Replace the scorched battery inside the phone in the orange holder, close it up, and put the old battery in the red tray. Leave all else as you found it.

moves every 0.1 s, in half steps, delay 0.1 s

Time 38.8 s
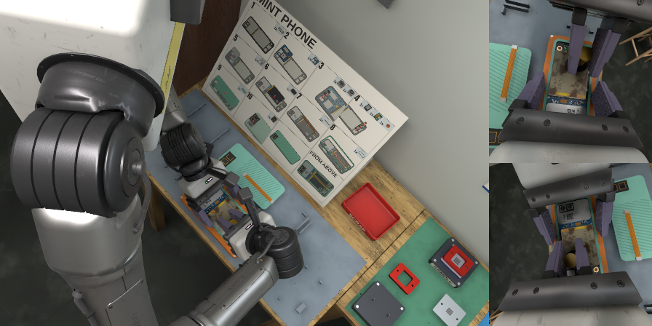C567 R518753320450569553574502567018e483694245 L516758326549568446426500433089e463705424

L502502501
hold
R500494500 L500500500502500501500
R503486499502502501500 L500496500500500500500
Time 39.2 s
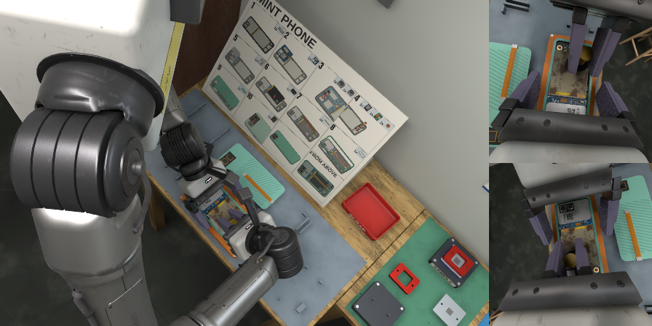C567 R518753320450569553574502567018e483694245 L516758326549569446426500433094e463705424

R514478496502508501500 L495482504
R525474491500514500500 L488468514
R536478488500522500500 L476456530
R544486486500528500500 L464454549498500499500
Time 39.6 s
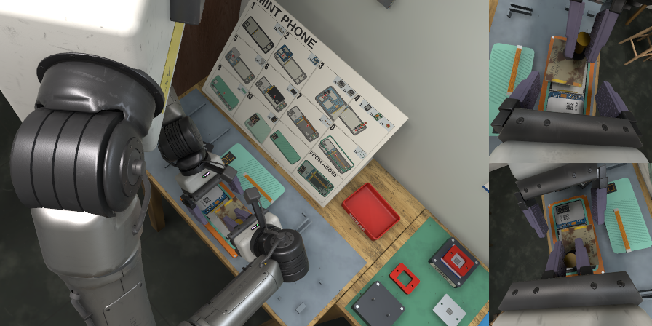C567 R523748318456568558581502559018e483692242 L513751330549568446426500433094e460703429

R549494486500532500500 L449466568
R552496485500534500500 L442478580499498497500
R555498482500536500500 L441484582497498496500
R562500479500536500500 L440486581
